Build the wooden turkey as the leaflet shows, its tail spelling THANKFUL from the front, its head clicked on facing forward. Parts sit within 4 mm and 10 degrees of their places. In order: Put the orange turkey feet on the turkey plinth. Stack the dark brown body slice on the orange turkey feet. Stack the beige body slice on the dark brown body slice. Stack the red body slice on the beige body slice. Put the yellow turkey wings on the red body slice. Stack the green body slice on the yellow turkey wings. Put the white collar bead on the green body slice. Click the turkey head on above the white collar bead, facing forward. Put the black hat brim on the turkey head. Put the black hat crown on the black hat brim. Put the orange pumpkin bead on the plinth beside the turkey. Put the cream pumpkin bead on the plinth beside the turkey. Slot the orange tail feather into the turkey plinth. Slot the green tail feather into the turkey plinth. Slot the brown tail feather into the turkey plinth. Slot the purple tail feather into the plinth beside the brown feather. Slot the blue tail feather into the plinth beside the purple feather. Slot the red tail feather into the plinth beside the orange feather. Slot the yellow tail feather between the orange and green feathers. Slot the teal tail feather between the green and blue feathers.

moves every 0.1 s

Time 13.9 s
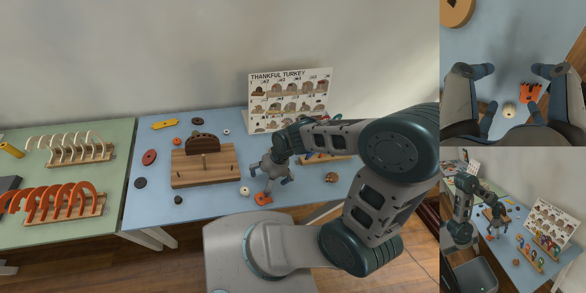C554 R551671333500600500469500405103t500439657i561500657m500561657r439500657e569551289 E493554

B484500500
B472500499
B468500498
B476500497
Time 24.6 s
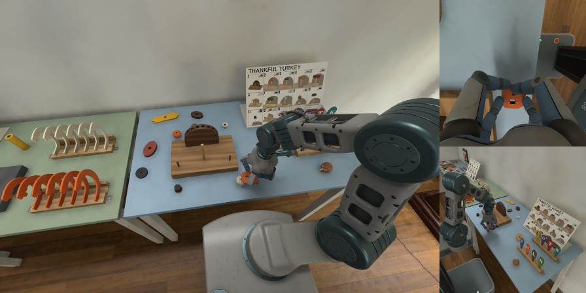C554 R537664335500600501438500422042t500481652i507500648m500542656r460500655e566550289 E493554

R478483505500519501500
R477484505500519501500
R476485505500518501500
R476485505500518500500
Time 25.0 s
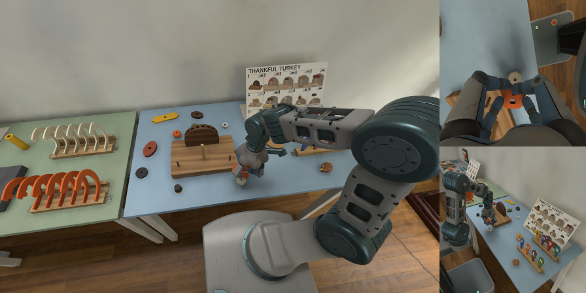C554 R529658336499600501420500440042t500481652i507500648m500542656r460500655e565550289 E493554

R477485504500518500500
R477486504500518501500e496498509
R477485504500518501500
R477485505499519501500
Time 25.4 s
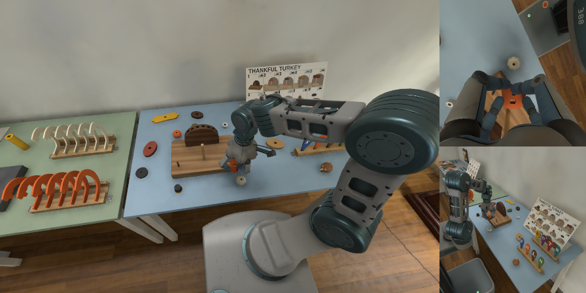C554 R518650339499600502406499466042t500481652i507500648m500542656r460500655e563550292 E493554

R477484504499519501500
R477484504500518501500
R478484504500518501500
R477484504500519501500
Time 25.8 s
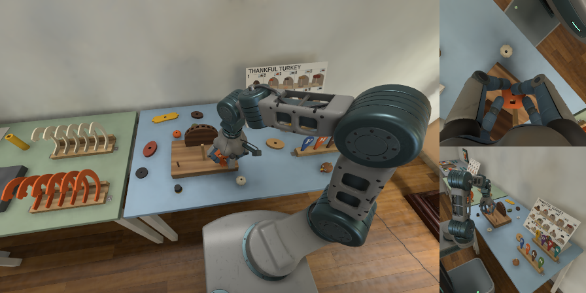C554 R508643340498600502400498494042t500481652i507500648m500542656r460500655e559550295 E493554

R477485505500519501500
R477486506500518501500
R476488506499518501500
R475490507499518501500
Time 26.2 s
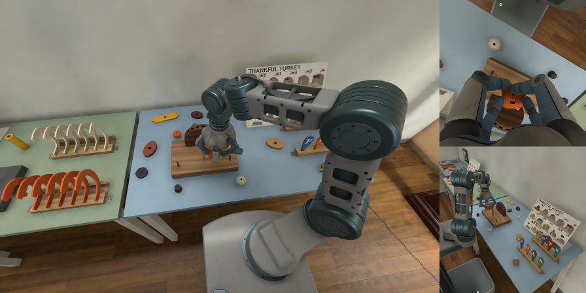C554 R498637343497600502402497521042t500481652i507500648m500542656r460500655e555551300 E493554

R475494510500518501500
R477499511500517501500
R480503511500516501500
R485504509500512501500e487508508
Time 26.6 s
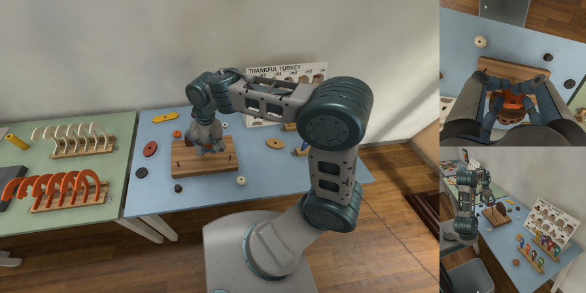C554 R489636347497600502410497543042t500481652i507500648m500542656r460500655e547554306 E493554

R491504506500508501500
R496502502
hold
hold
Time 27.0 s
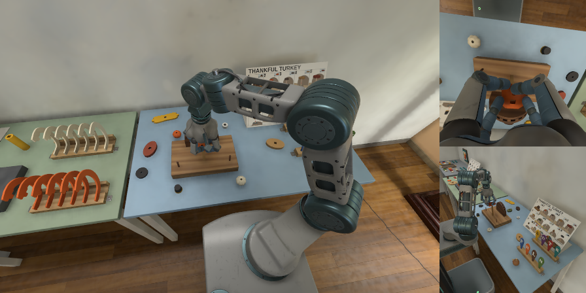C554 R486638349497600502415496552042t500481652i507500648m500542656r460500655e545556307 E493554

hold
hold
hold
hold
R501502500501500500500
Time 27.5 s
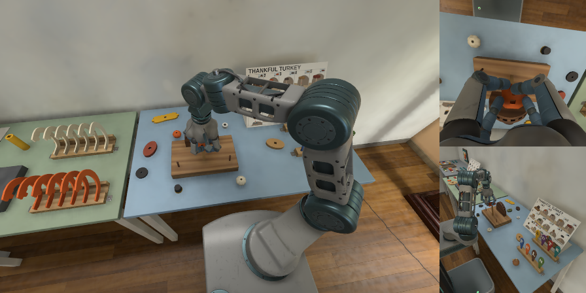C554 R486638349497600502415496552042t500481652i507500648m500542656r460500655e545556307 E493554

R501505500
R500507499
R500510499
R500516500
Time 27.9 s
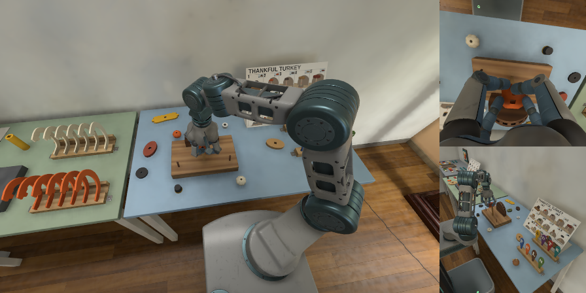C554 R486641349497600503415495552042t500481652i507500648m500542656r460500655e545556307 E493554

R500522500
R500529500
R500535500
R500537499
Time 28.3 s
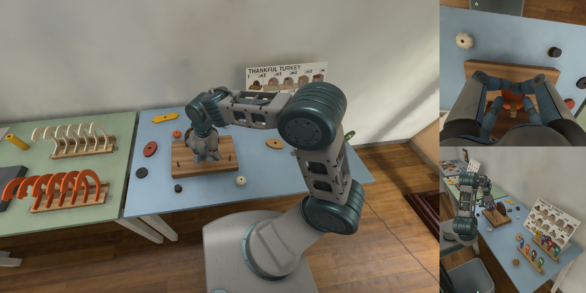C554 R486655349497600503415495552041t500482651i507500648m500542656r460500655e542558309 E493554

R501536500
R501534500500500500500e490514505
R501530500
R501520499
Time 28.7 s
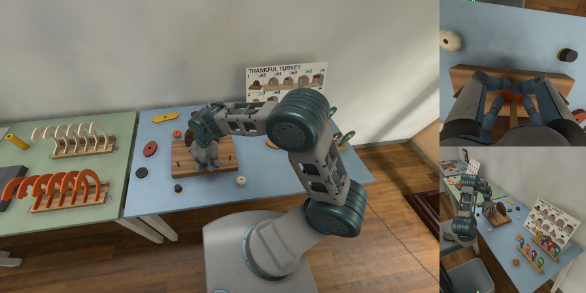C554 R486668349497600504415495552041t500482651i507500648m500542656r461500655e538563311 E493554

R501511500
R500505500t500492503i510500504m500488497r509500498
Rt500478506i529500509m500501500r497500501
Rt500470506i541500509m500509501r489500502
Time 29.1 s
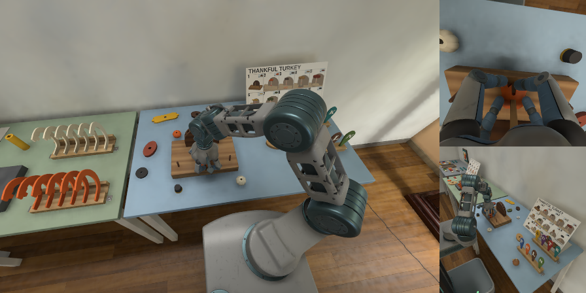C554 R486670349497600504415495552056t500468656i523500654m500542656r460500656e537564312 E493554

Rt500475503i535500505m500511501r487500502
R500500500
Rt500495500i509500500m500504501r496500501
Rr499500500
hold
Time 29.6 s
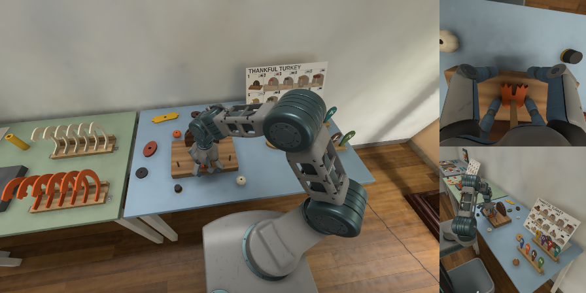C554 R486670349497600503415495552085t500448658i551500657m500552658r449500657e537564312 E493554

hold
R500497500
R500493500
R500485500
R500477500
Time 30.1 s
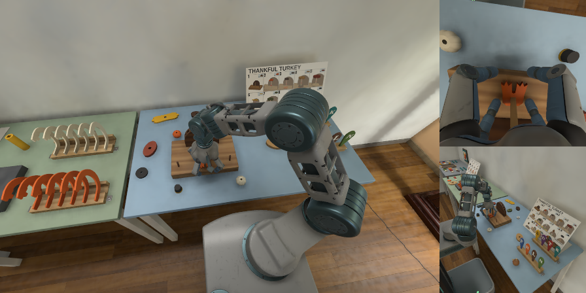C554 R486667349497600503415495552085t500448658i551500657m500552658r449500657e538563311 E493554

R500469500
R500463500
R500460500
R500460500
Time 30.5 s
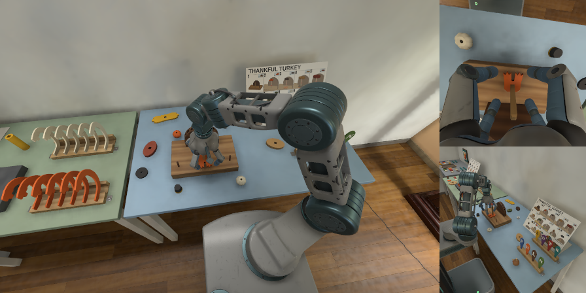C554 R486651349496600504415495552085t500448658i551500657m500552658r449500657e543558308 E493554

R499462500
R499466500
R500474500
R500483500
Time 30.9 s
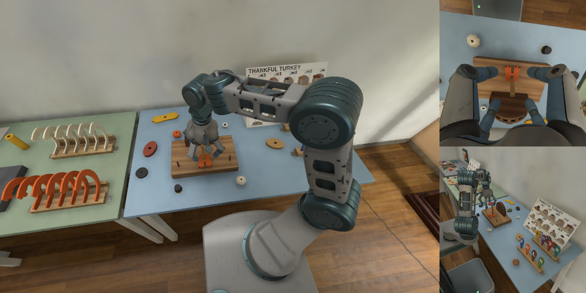C554 R486637349496600504415495552085t500448658i551500657m500552658r449500657e546554307 E493554

R500492500
hold
hold
R500500500 B499500501
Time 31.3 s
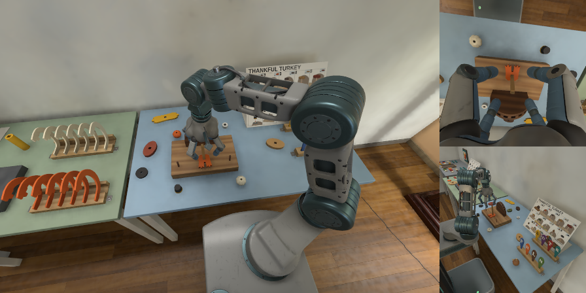C554 R486635349497600503415495552085t500448658i551500657m500552658r449500657e546554307 E493554

B490500511
B476499528
B463498545
R499499497 B456498551
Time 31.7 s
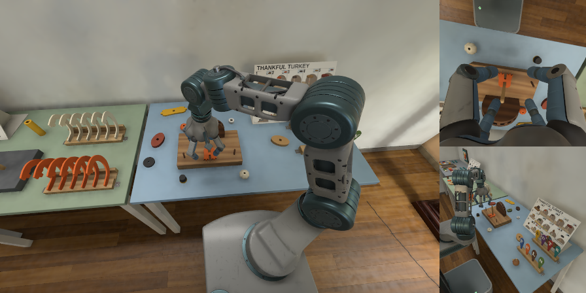C554 R486635349497600503415495552085t500448658i551500657m500552658r449500657e546554307 E493554

B458498547
B468499536
B484500518
B503500510
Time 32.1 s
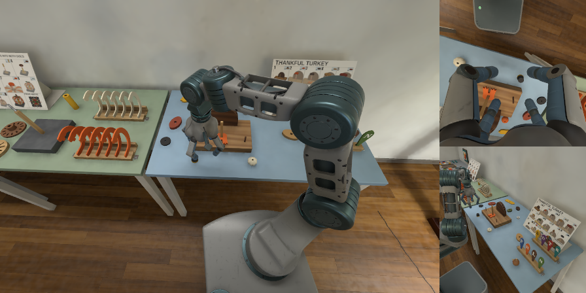C554 R486635349497600504415495552085t500448658i551500657m500552658r449500657e546554308 E493554

R501501503 B521500520
B535501539
B546502555
B552503561
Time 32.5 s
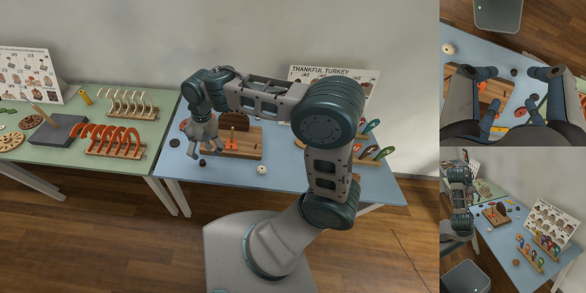C554 R486635349497600504415495552085t500448658i551500657m500552658r449500657e544554310 E493554

R499500501 B553503560
B549503554
B539502542
R500500499 B524501525
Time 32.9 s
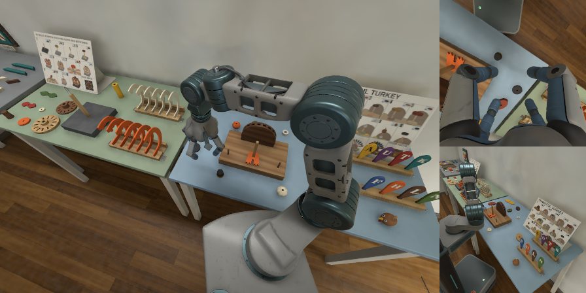C555 R486635349497600503415495552085t500448658i551500657m500552658r449500657e545554308 E493554

B509500506
R502499498 B502500489
B503500473
B506500458
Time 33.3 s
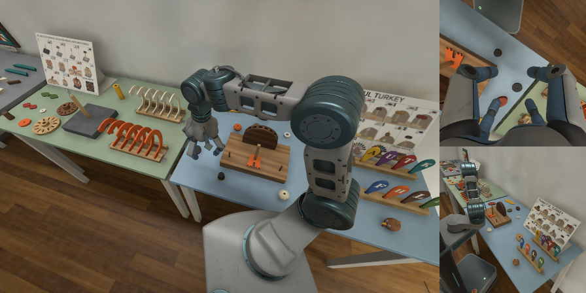C554 R486635349497600504415495552085t500448658i551500657m500552658r449500657e546554307 E493554

R501500502 B509500447
B510500438
B510500432
B511499429
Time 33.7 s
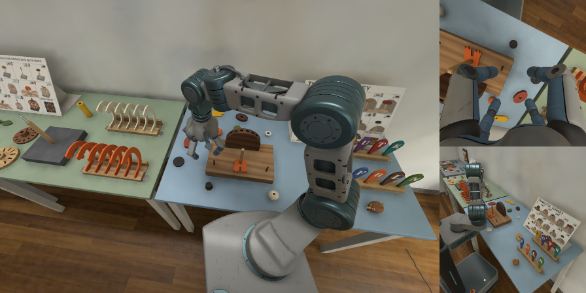C554 R486635349497600503415495552085t500448658i551500657m500552658r449500657e546554306 E493554

B511499430
B510500436
B509500445
B508500456
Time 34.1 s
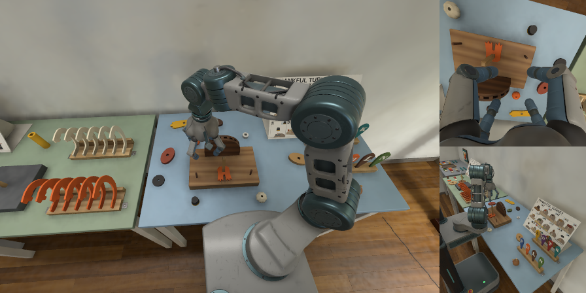C554 R486635349497600503415495552085t500448658i551500657m500552658r449500657e546554307 E493554

B505500470
B502500486
R499500498
hold
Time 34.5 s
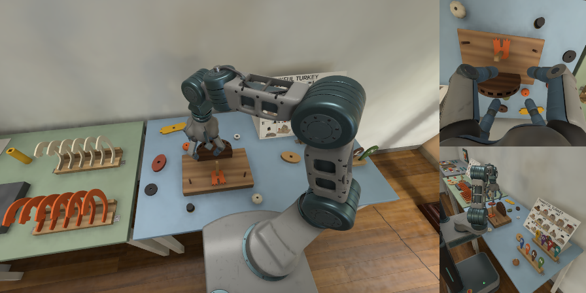C554 R486635349497600503415495552085t500448658i551500657m500552658r449500657e546554307 E493554

hold
hold
R500500507500501500500t500503500i498500500m500497500r502500500 B500500500
R499499517500503500500i497500500m500496500r503500500
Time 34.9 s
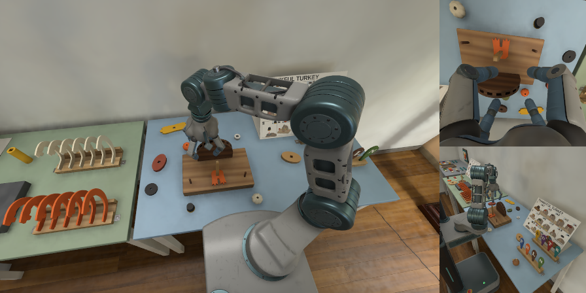C554 R486635349497600503415495552084t500448658i551500657m500552658r449500657e546554307 E493554

R497499531499505500500t500508498i488500498m500488497r512500498
R497499541499507500500t500503500i496500500m500495499r504500500
R496502549499508500500t500509498i487500498m500487497r513500498
R497506551500508499500t500499501i503500501m500503501r498500501
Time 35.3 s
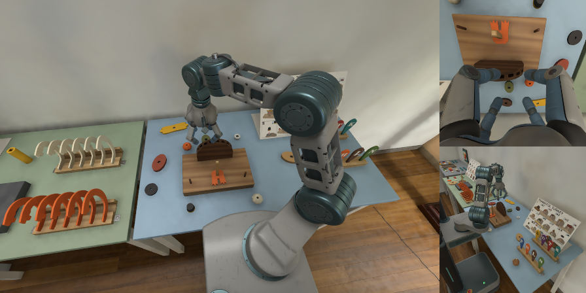C554 R485635366497600502420497560068t500455657i543500657m500542656r457500657e540558318 E493554

R497514550500508499500r497500501
R498522548500509500500
R499529545500509500500e485525532
R500533542500508500500
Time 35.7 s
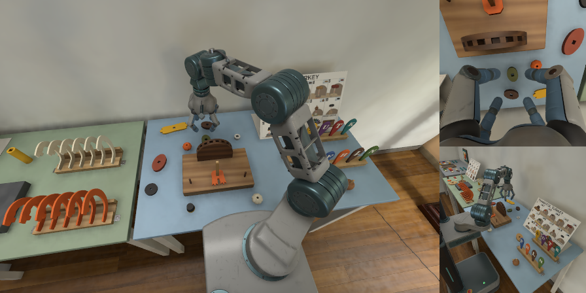C554 R484643387499600501429499570073t500454658i546500657m500546657r454500658e533567333 E493554

R500536540501509500500
R499538539501509500500
R499538539500509500500
R500537539500508500500
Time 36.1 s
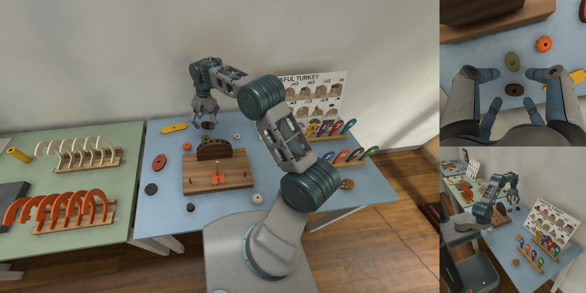C554 R485659404499600500438500579074t500454658i546500657m500546657r454500658e527578347 E493554

R500535537501508499500
R500532534501508499500
R499524526501506500500
R500516517e495519512
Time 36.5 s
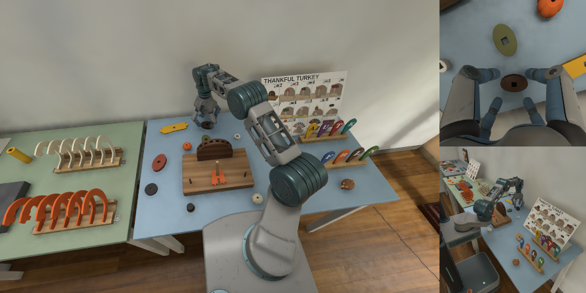C554 R485672417500600499447501585074t500454658i546500657m500546657r454500658e521590358 E493554

R500507508501501500500
R500502502501501500500
hold
hold
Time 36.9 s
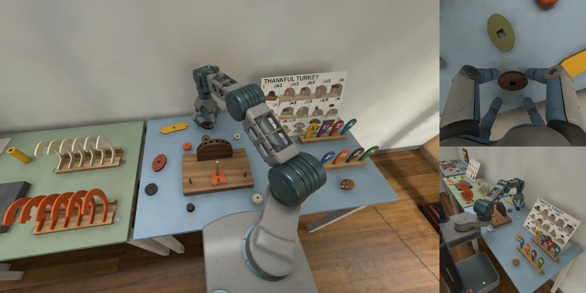C554 R485674420500600500448500586074t500454658i546500657m500546657r454500658e521593359 E493554

hold
hold
R500505500
R500510500500499500500
R500515499
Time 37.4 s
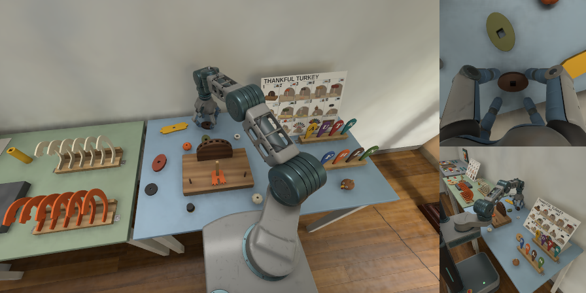C554 R485676420500600500448500585074t500454658i546500657m500546657r454500658e520594359 E493554

R499516499
R499513499
R500507500
hold
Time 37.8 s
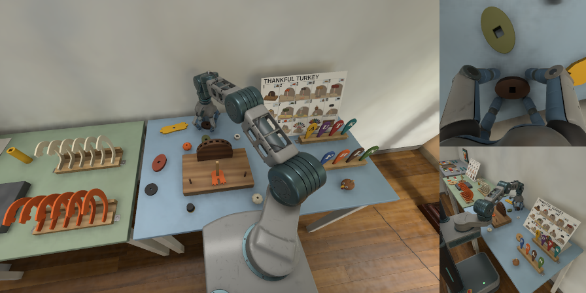C554 R485681419500600500448500585074t500454658i546500657m500546657r454500658e520596360 E493554

hold
R500500500t500505500i495500500m500495500r505500500
hold
Rt500505500i495500500r505500500
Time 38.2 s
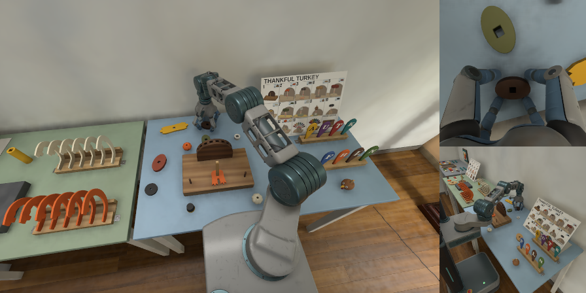C554 R485681419500600500448500585067t500457658i543500657m500543657r457500658e520596360 E493554

Rt500505500i495500500m500495500r505500500
Rt500505500i495500500r505500500
Rt500505500i495500500m500496500r505500500
Rt500505500i495500500m500496500r505500500
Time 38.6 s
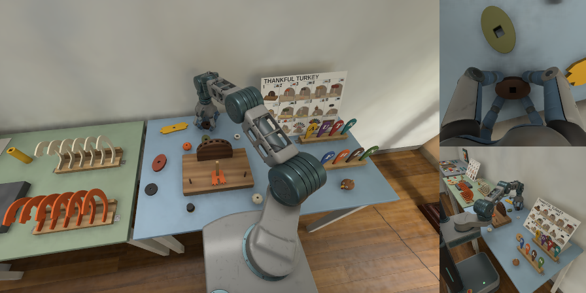C554 R485681419500600500448500585058t500462658i538500657m500539657r462500658e520596360 E493554

Rt500505500i495500500m500496500r505500500
Rt500501500i501500500m500499500r500500499
Rt500504498i494500498m500494498r507500498
Rt500508497i488500496m500488496r513500496
Rt500511496i483500494m500484494r517500494
Rm500485495
Ri485500495
R500500500
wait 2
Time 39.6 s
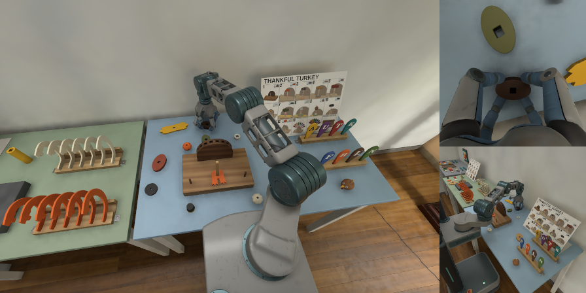C554 R485681419500600500448500585051t500466657i535500657m500536657r465500657e520596360 E493554

R500496499
R501491498500499500500
R503483491500498500500
R504475484500497500500
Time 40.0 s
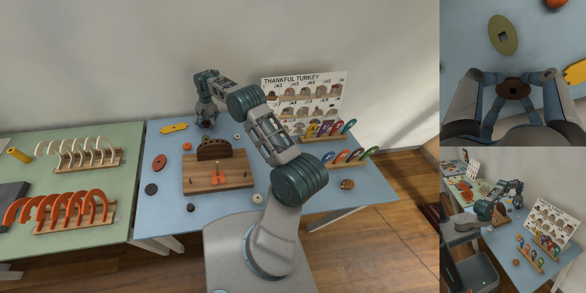C554 R486676417500600500446500584051t500466657i535500657m500536657r465500657e521593358 E493554

R506468474500496500500
R509465468500496500500
R510463464499495500500
R510462464499494500500e520472470
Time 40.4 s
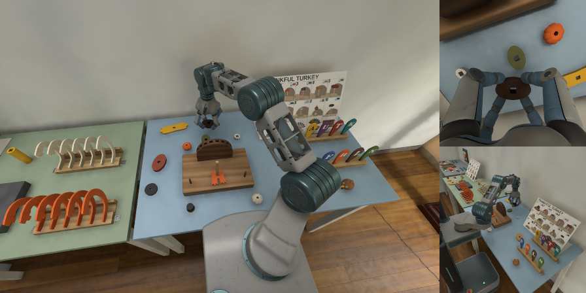C554 R489661403500600501440499580051t500466657i535500657m500536657r465500657e528580347 E493554

R510462464499494500500
R511463463499495500500
R510463463499495500500
R509465462499495499500
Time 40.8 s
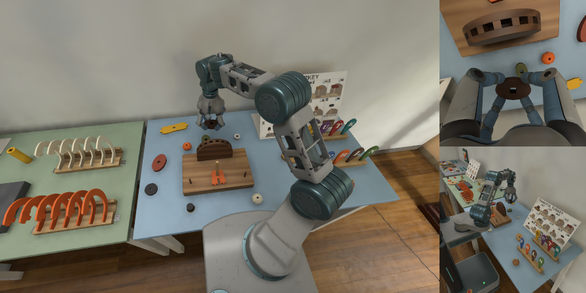C554 R493645388499600501434499575051t500466657i535500657m500536657r465500657e537568333 E493554

R509469459499495499500
R508474455499494500500
R508481452499494500500
R507489450499494499500
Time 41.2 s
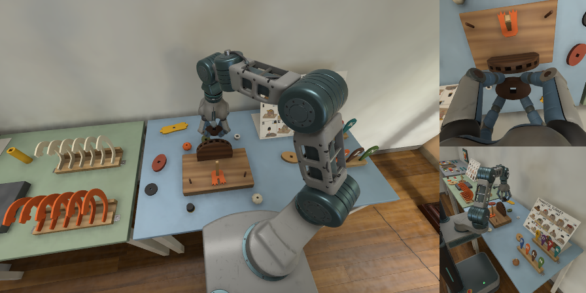C554 R496636368499600502428499570051t500466657i535500657m500536657r465500657e545558318 E493554

R505497448498495499500
R504502448498495500500e517491468
R505506451499495500500e515493470
R505507455499495500500e513493474
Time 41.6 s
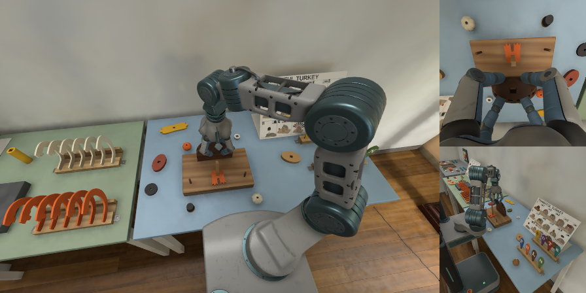C554 R498637349500600501424499565051t500466657i535500657m500536657r465500657e551553304 E493554

R503506467499496500500
R502504479
R501502490
hold
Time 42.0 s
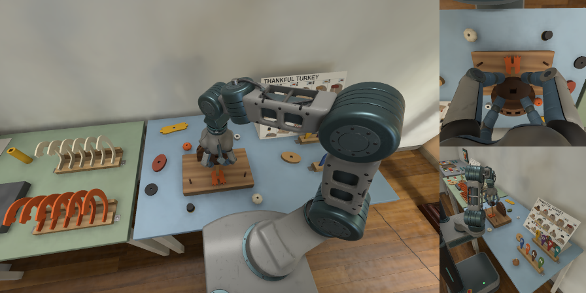C554 R499639339499600501422499562051t500466657i535500657m500536657r465500657e555551298 E493554

hold
hold
hold
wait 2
R500502499
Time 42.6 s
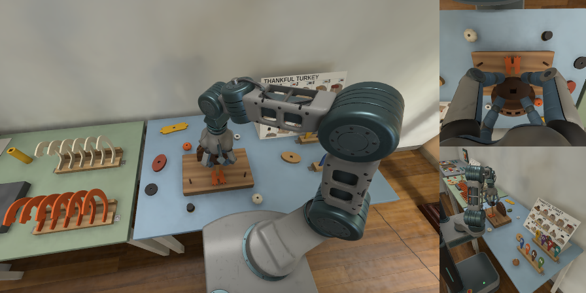C554 R499639339500600500422500562051t500466657i535500657m500536657r465500657e554551298 E493554

R500504498500500499500
R501507498
R500509499e499499505
R500514500
